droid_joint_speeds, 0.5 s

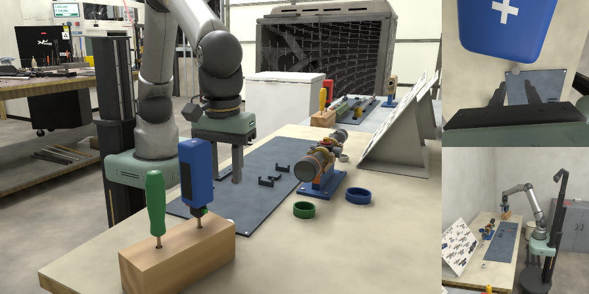R joints 37 28 1 91 3 63 50, 475 -314 129, 0 7 -100, -100 -3 0, 39. Torso joints 470. Base. Camera 785 -859 378, -48 82 -30, 87 50 -2

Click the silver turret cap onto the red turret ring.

[0.00, 0.15, -0.02, 0.11, 0.02, -0.25, -0.02, 0.64, 0.000, 0.000, 0.000, 0.000]
